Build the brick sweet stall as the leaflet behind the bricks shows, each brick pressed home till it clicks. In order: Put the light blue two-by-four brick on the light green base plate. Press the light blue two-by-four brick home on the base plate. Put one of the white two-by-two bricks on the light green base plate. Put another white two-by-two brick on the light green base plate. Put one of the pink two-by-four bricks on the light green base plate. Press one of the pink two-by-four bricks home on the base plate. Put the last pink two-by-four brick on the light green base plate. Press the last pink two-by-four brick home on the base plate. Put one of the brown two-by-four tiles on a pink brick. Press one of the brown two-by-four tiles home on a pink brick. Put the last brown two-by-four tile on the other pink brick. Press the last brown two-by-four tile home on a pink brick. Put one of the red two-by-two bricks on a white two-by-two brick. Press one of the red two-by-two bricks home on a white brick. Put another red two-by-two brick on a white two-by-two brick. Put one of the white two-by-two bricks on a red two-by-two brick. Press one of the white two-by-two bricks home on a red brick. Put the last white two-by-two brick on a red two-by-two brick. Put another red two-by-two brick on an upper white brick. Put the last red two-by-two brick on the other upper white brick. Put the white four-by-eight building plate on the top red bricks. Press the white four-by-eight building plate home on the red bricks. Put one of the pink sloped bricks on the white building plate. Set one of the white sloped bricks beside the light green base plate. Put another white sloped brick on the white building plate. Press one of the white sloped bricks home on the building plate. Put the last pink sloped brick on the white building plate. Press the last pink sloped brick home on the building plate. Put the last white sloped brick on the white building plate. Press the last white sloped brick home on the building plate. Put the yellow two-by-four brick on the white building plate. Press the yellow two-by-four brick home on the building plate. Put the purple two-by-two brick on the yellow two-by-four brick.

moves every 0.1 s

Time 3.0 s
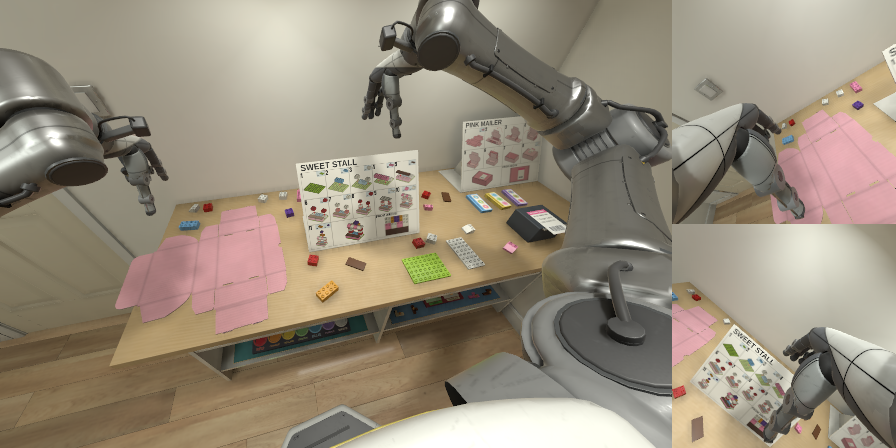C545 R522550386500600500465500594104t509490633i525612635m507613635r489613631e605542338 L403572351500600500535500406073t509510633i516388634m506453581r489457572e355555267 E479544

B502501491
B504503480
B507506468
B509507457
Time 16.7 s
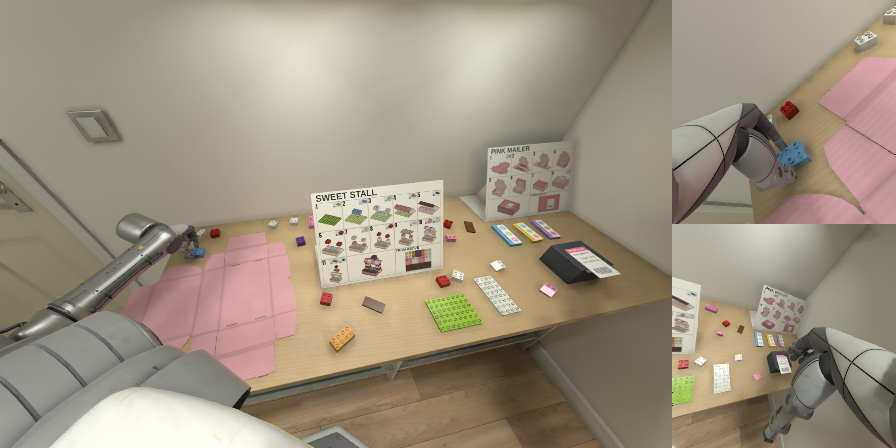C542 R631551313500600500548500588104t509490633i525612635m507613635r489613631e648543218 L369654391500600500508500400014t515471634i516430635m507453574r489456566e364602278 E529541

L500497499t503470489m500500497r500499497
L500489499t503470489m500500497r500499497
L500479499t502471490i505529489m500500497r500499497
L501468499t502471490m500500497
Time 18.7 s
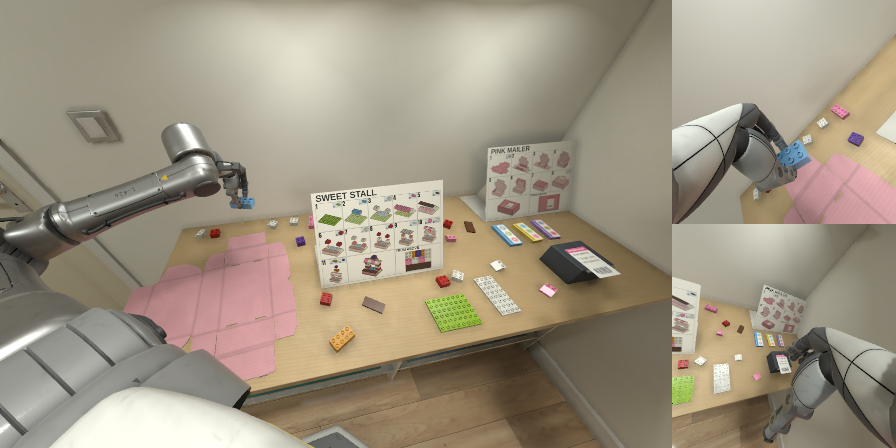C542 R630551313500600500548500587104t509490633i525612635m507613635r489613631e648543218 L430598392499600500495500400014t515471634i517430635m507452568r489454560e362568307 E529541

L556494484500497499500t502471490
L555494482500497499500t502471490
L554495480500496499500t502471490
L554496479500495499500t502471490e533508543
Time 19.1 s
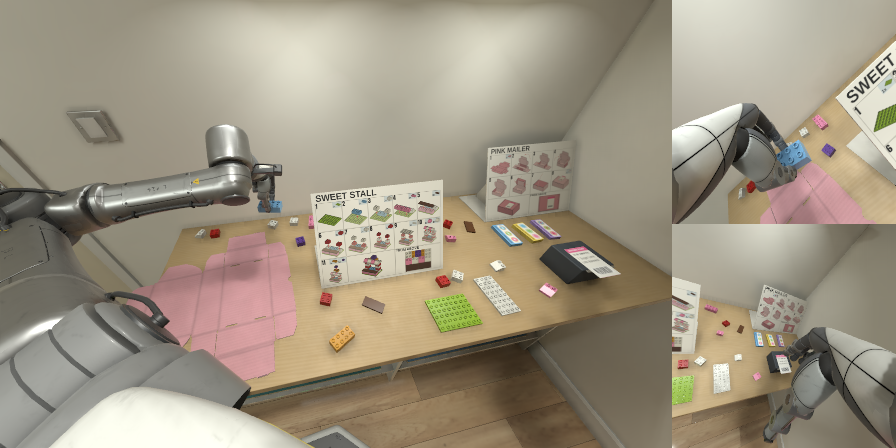C542 R630551313500600500548500587104t509490633i525612635m507613635r489613631e648543218 L452597384499600501501501400014t515471634i517430635m507452568r489454560e369562321 E529541

L554496478500495499500t502471490e542522546
L554497477499495499500t502471490e547519546
L554497477499495500500t502471490e550504546
L553497476499495500500t502471490
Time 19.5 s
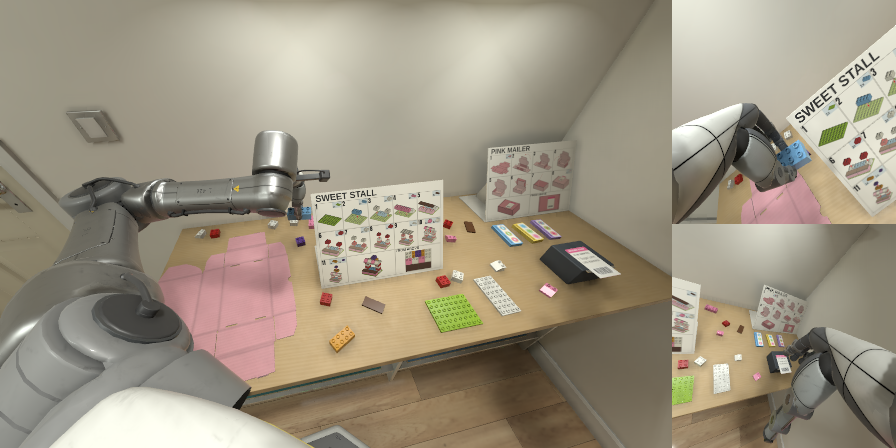C542 R630551312500600500548500587104t509490633i525612635m507613635r489613631e648543217 L474596375499600501509501400014t515471634i517430635m507452568r489454560e387567339 E529541

L553498477499495500500t502471490e560509540
L554499477499495499500t502471490e559486537
L553499476500495499500t502471490e557460534
L552500476500495500500t502471490e558456529
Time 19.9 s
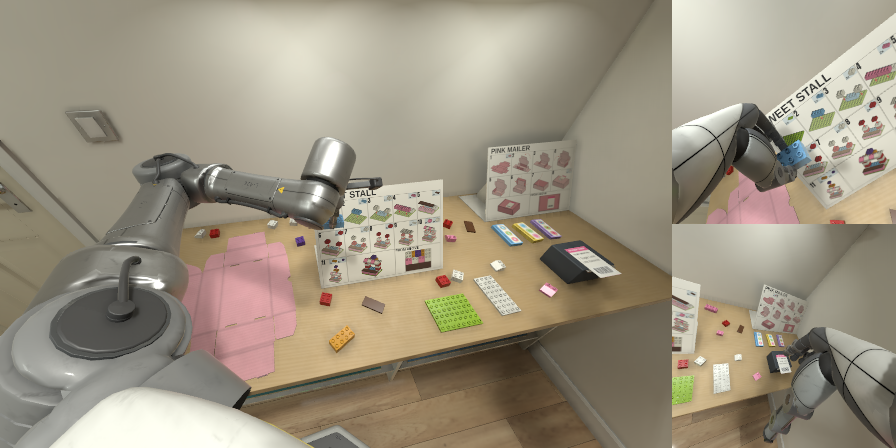C542 R630551312500600500548500587104t509490633i525612635m507613635r489613631e648543217 L496595366500600501516501401014t515471634i517430635m507452568r489454560e411562355 E529541

Re500501502 L552501477500495500500t502471490e563462524
Re500502502 L552502478499496499500t502471490e564469518
L552505478499496499500t502471490e564477513
L554504480t502471490e565473507
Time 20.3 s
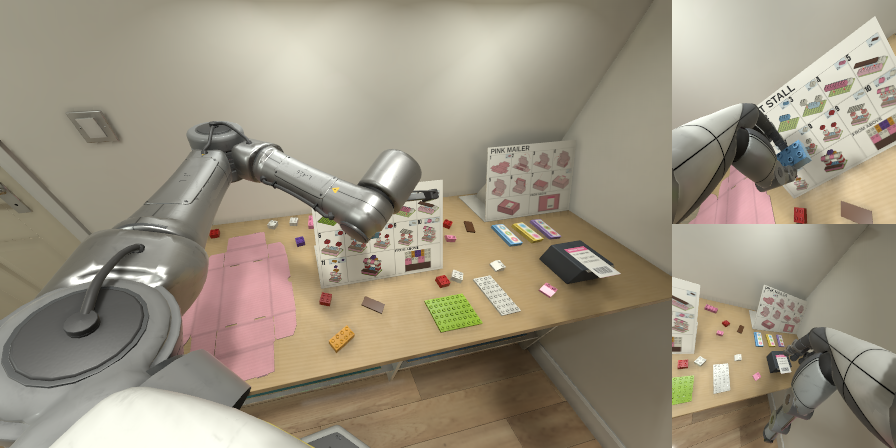C542 R630551312500600500548500588104t509490633i525612635m507613635r489613631e647543217 L518598357499600500522501403014t515471634i517430635m507452568r489454560e438549363 E529541

L553507480499498499500t501471490e564469501
L553507481t501471490e563466495
L552508482500499499500t501471490e562466490
L552511483t501471490e562469485
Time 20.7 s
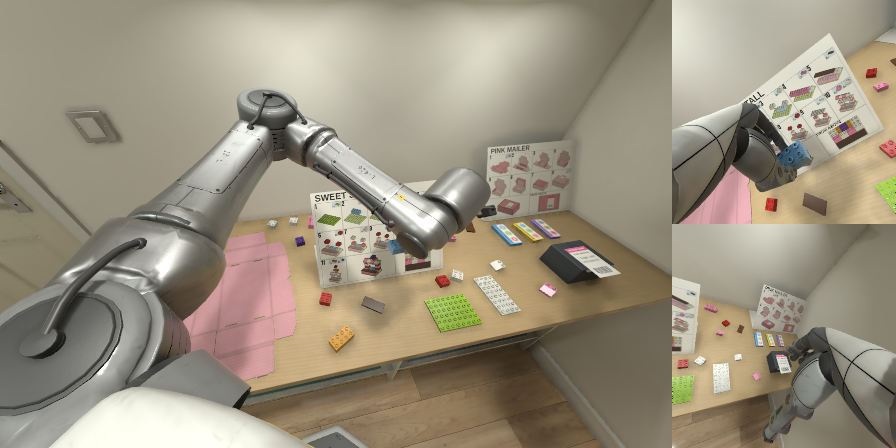C542 R630551312500600500548500587104t509490633i525612635m507613635r489613631e647543217 L540601350499600501524501403014t515471634i517430635m507452568r489454560e465535362 E529541

L552513484500501499500t501471490e559473481
L551517486499502499500t501471490e555491481
L550520487499503499500t501471490e549510483
L547526487499503499500t501471490e545523484
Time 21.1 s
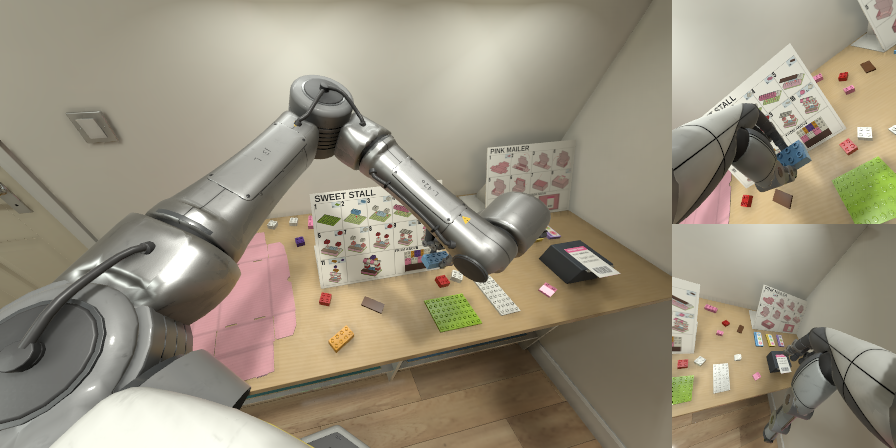C542 R630551312500600500548500587104t509490633i525612635m507613635r489613631e647543218 L562609344499600500522500403014t515471634i517430635m507452568r489454560e488530354 E529541

L544532488500503499500t501471490
L539539490t501471490
L532544491500502498500t501471490
L524548493t501471490
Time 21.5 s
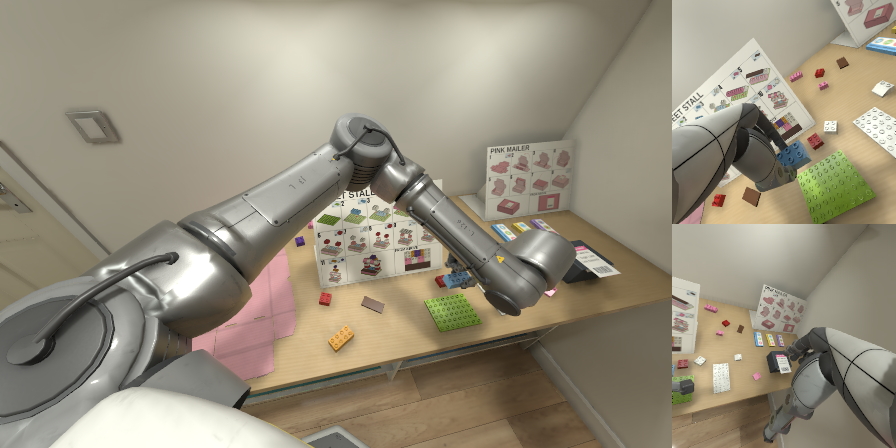C542 R630551312500600500548500588104t509490633i525612635m507613635r489613631e647543218 L577625340499600500520500402014t515471634i517430635m507452568r489454560e504542347 E529541

L517549495500502499500t501471490
L509545497t501471490
L504539498t501471490
L500531498t501471490
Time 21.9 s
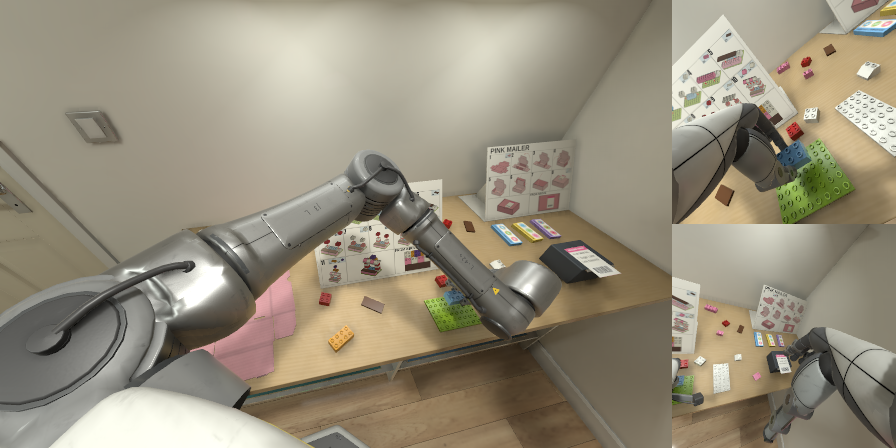C542 R630551312500600500548500588104t509490633i525612635m507613635r489613631e647543218 L582643339499600500519500402014t515471634i517430635m507452568r489454560e509556342 E529541

L498523499t501471490
L498512500t501471490
Lt501471490
L499500499500500499500t501471490
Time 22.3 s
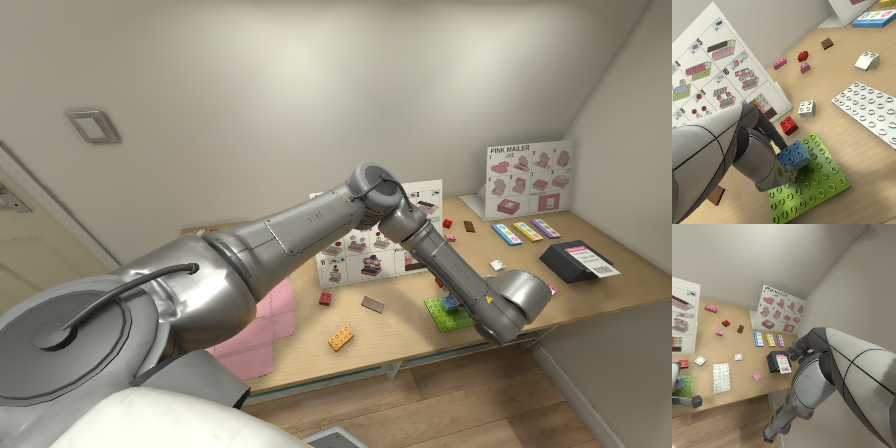C542 R630551312500600500548500588104t509490633i525612635m507613635r489613631e647543218 L582648339500600500519500402014t515471634i517430635m507452568r489454560e510561341 E529541

Lt501471490
Lt501471490
L496502501t501471490
L494505501500500499500t501471489
L495507501t501471489
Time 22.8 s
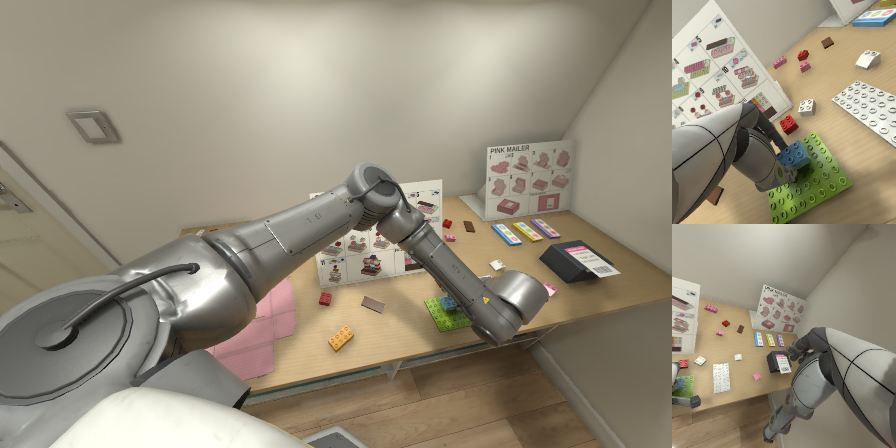C542 R630551312500600500548500588104t509490633i525612635m507613635r489613631e647543218 L581649339500600500519500402014t515471634i517430635m507452568r489454560e509562342 E529541

L497507500t501471490
L498505500t501471490
L499502499t501471490
Lt501471490
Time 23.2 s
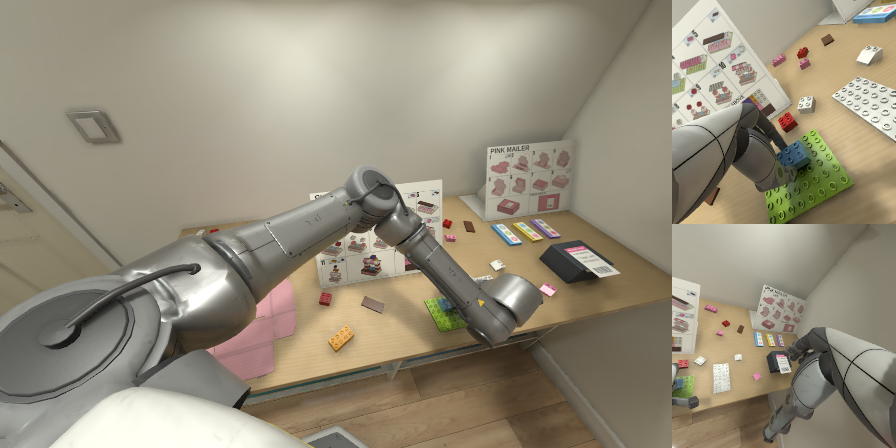C542 R630551312500600500548500588104t509490633i525612635m507613635r489613631e647543218 L580651340501600500519500402014t515471634i517429635m507452568r489454560e509564342 E529541

L498501499t501471490
L499501499t500471490
L500501499t500471490
L501501500t500471490
L500501501t500471490
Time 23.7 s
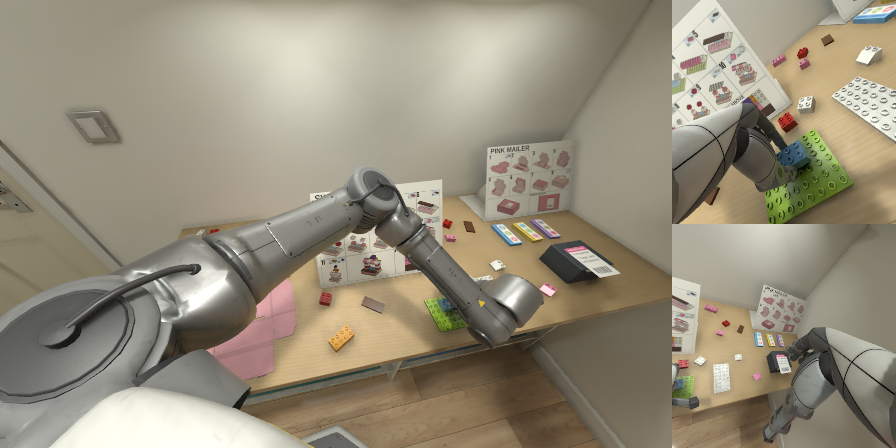C542 R630551312500600500548500588104t509490633i525612635m507613635r489613631e647543218 L581651340501600500519500402014t515471634i516430635m507452568r489454560e509564342 E529541

L499501502t500471490
L497501502t500471490
L496501500t500471490
L496501498t500471490
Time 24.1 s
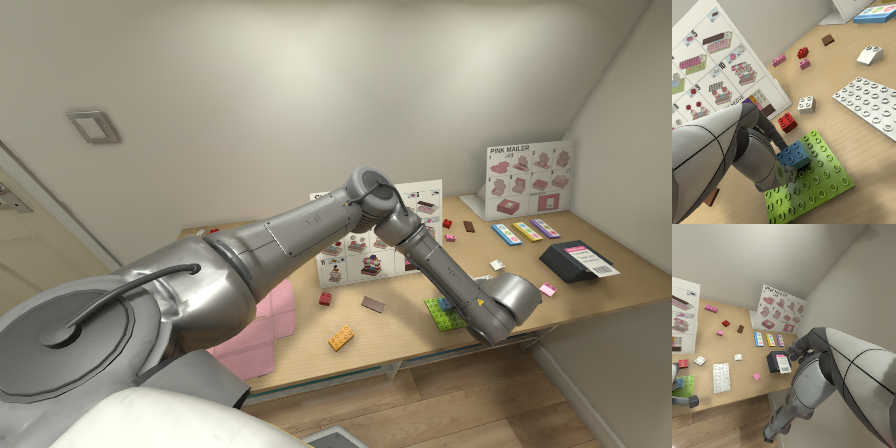C542 R630551313500600500548500588104t509490633i525612635m507613635r489613631e647543218 L580652340501600500519500402014t515471634i517430635m507452568r489454560e508564342 E529541

L498501497t500471490
L499501496t500471490
L500501498t500471490
L500501500t500471490
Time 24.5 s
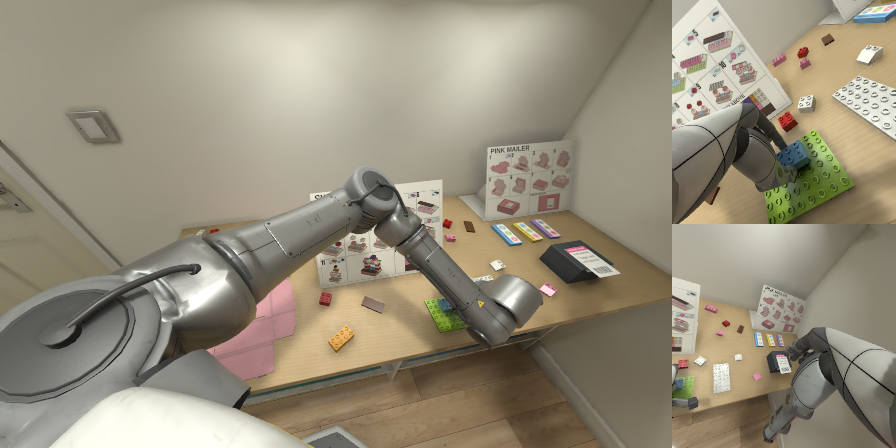C542 R630551312500600500548500588104t509490633i525612635m507613635r489613631e647543218 L580652339501600500519500402014t515471634i517430635m507452568r489454560e509564342 E529541

L499503501t500471490
L499505500t500471490
L498507500t500471490
L498510500t500471490
